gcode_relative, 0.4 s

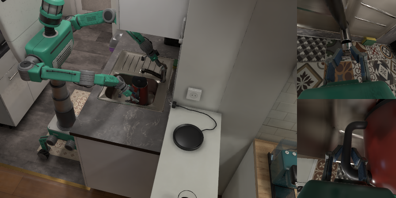R 657 38 -29, 70 7 -71, -11 99 0, 24. L 759 256 182, 45 28 -85, -51 86 1, 23. Base. Camera 1034 -1369 1480, -14 68 -72, 97 26 5

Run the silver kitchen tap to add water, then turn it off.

T1 G91 G1 X0.0 Y0.0 Z0.0 A0.0 B0.0 C0.0 S0.8
T2 G91 G1 X0.0 Y0.0 Z0.0 A0.0 B0.0 C0.0 S0.3
